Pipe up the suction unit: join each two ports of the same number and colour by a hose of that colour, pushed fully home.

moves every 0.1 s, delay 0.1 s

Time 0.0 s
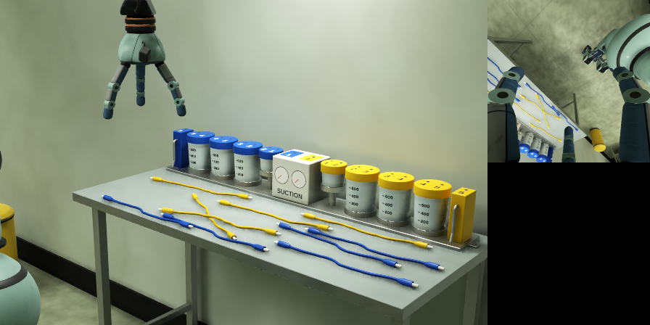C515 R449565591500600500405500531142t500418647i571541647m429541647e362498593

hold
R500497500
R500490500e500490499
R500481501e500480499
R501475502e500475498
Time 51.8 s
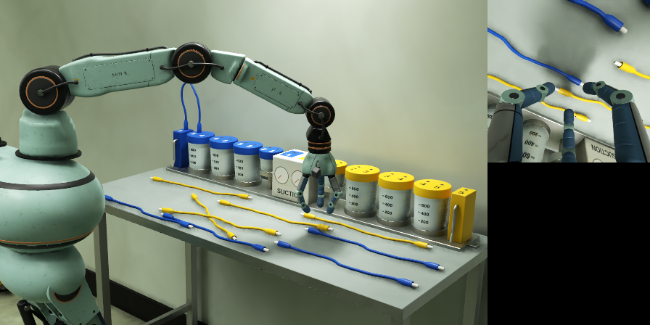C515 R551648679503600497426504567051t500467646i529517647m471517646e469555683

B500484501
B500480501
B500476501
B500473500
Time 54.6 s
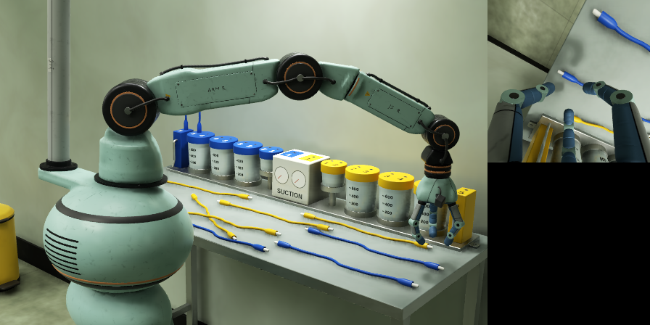C515 R612649627503600497425504566051t500467646i529517647m471517646e529555630

hold
hold
hold
Ri488492500m513493500
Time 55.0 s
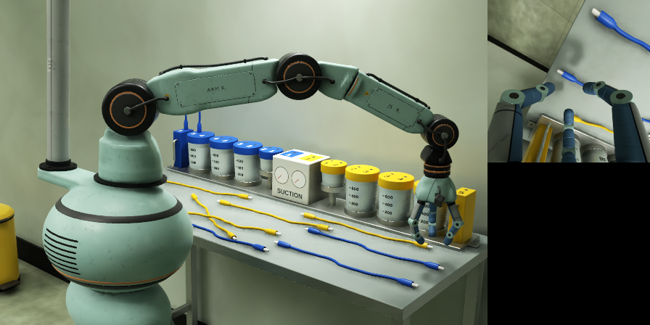C515 R612649627503600497425504566051t500467646i529517647m471517646e529555630

hold
hold
Rm505497500
hold
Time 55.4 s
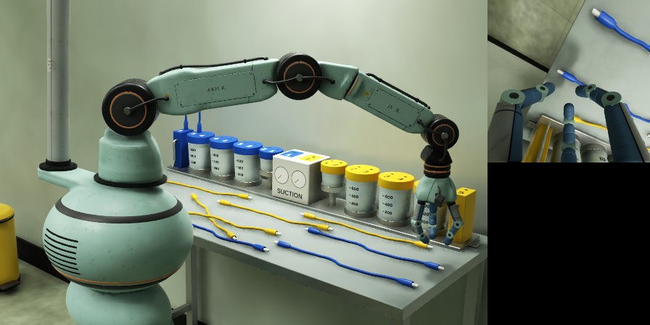C515 R612649627503600497425504566032t500467646i517509647m483510647e529555630

Ri499500500
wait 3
R499506499
R499513498
R498519497
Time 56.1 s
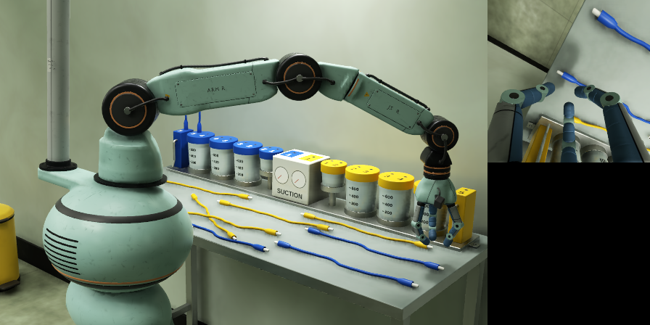C515 R612651627503600497425504566032t500467646i517510647m484510647e529556630

R498522497
R498523497500499499500
R498522498
R499517499500500500500
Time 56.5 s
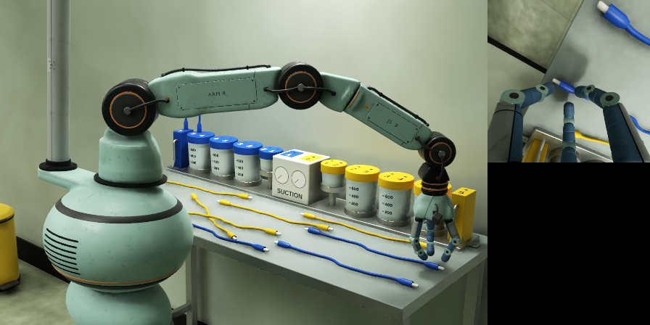C515 R611661626503600497424504565032t500467646i517510647m484510647e530561630

R500513499
R500507500
R500503500
hold
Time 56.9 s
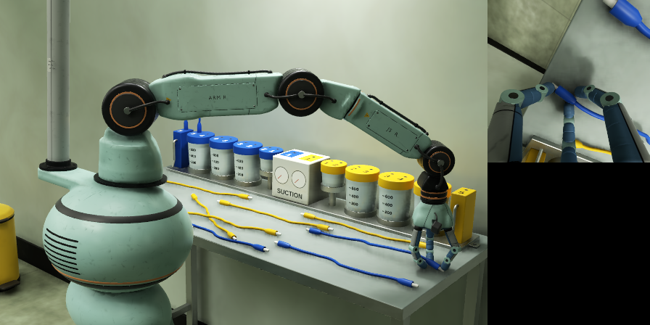C515 R611664625503600497424504565032t500466646i517510647m484510647e530564629

hold
hold
hold
hold
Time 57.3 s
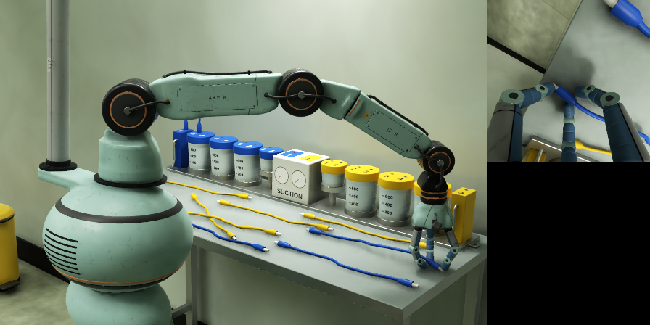C515 R611664625504600497424505565032t500467646i517510647m484510647e530564629

hold
hold
R499502500
hold
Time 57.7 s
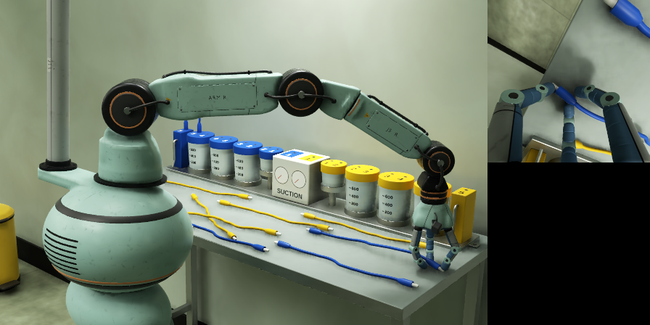C515 R611664625504600497424505565032t500467646i517510647m484510647e530564629

hold
hold
Ri495497500m505497500
hold
hold
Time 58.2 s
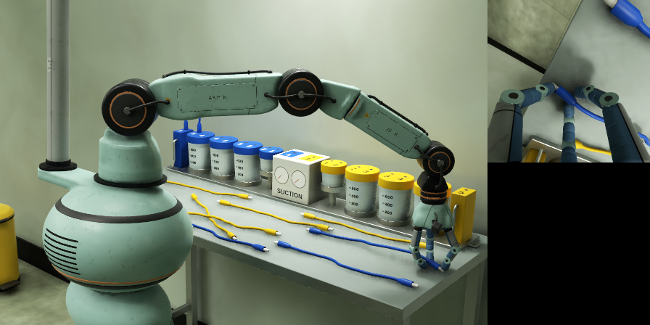C515 R611664625504600497424505565027t500467646i514508647m487508647e530564630

hold
Ri498499499
Ri497499499
Ri497498498m501498499
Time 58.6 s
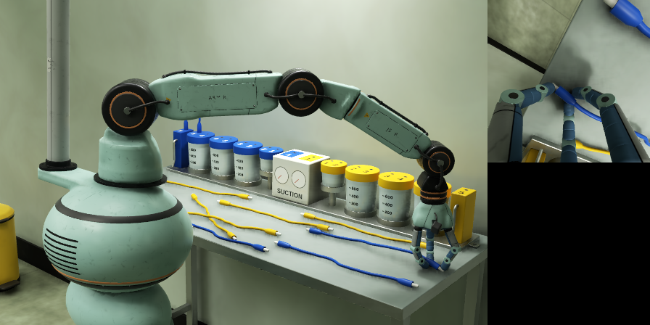C515 R611664625504600497424505565025t500467646i512507647m488507647e530564630

Ri496498498m502498499
Rm502498498
Ri497498498m503498498
hold
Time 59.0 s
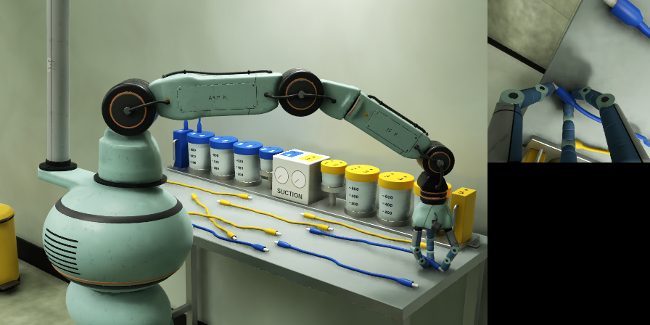C515 R611664625504600497424505565024t500467646i511507646m488506646e530564630

hold
hold
R499501501495500495500
R498499501490500488500
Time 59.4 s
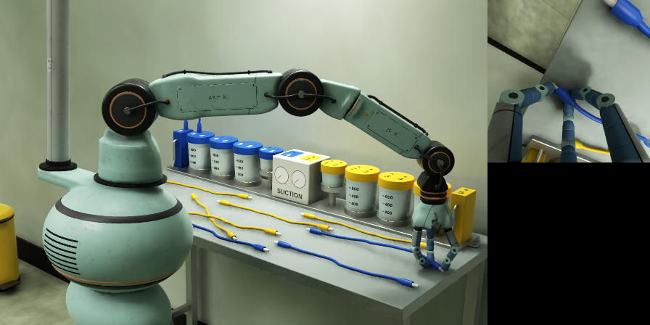C515 R611664625507600494425509565024t500466646i511506646m488506646e530561631

R497498502486500483500
R496498502484500481500i501501501m501502501
R496499504484500481500i501502502m501503501
R497499505486499483500m501504502
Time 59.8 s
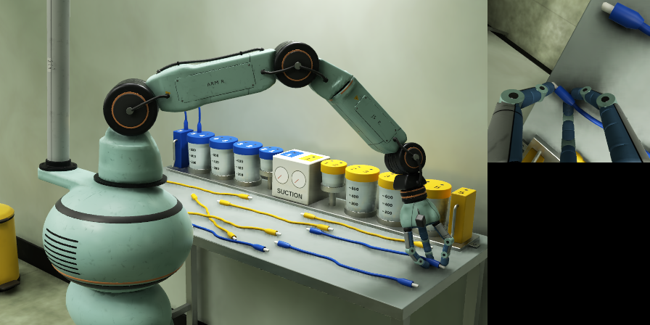C515 R611663625532591472432543559026t500466646i513507647m488507647e527547639

R497500504487499485500i500502502m502502501
R497501503486500484500i498500500m501500500
R498502503485500482500i498499499m501498499
R500502503488500485500i497498497m500497497
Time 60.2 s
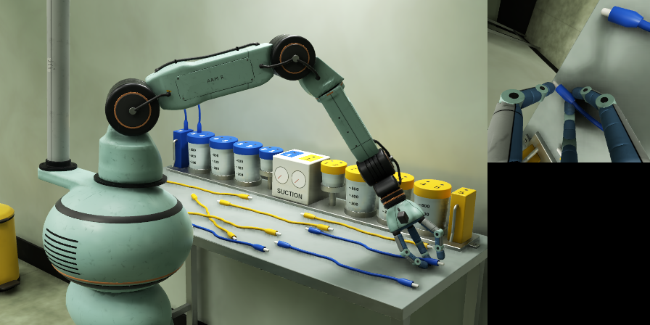C515 R610663626552573455445569547024t500467646i512507648m489508647e526548648

R501501501493500491500i498498496m499497497
R500500500496500495500i499499498m499499499
Ri501500500m498501501
R500500500499500499500m499502502
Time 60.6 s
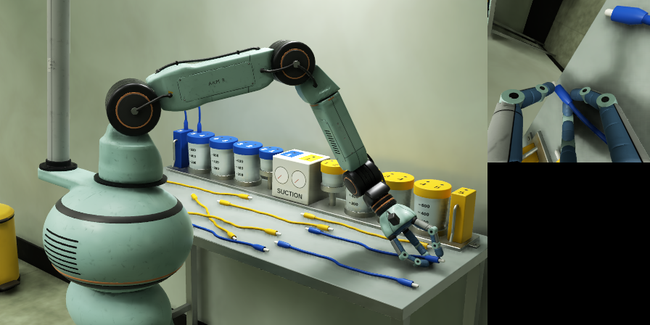C515 R610663627558565451451576542023t500467646i510506645m488506646e526550650

Ri501501501m500501501
hold
hold
hold
